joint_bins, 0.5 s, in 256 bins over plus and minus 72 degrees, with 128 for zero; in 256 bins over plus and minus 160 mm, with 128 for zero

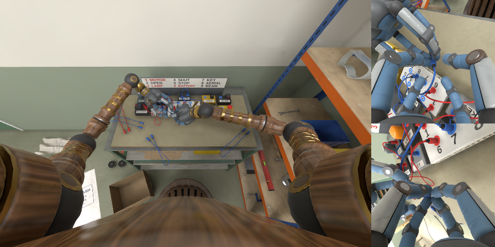R joints 49 55 -112 112 39 -42 -120, 604 70 146, 34 63 -70, -86 -10 -50, 7, tips 0 -17 177, 10 -2 173, -1 10 173, -18 2 178. L joints 52 44 -76 89 88 -91 5, 624 118 183, -25 -66 -71, -91 41 -7, 58, tips 0 39 179, 39 0 179, 0 -39 179, -39 0 179. Torso joints 571. Base. Head 0 60. Camera 105 1 919, 50 0 -87, 0 -100 0

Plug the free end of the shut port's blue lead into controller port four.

128 128 128 128 128 128 128 0 128 128 128 128 128 128 128 128 128 128 128 128 129 124 126 129 124 132 128 76 128 128 128 128 128 128 128 128 128 128 128 128 128 128 128 128 128 128
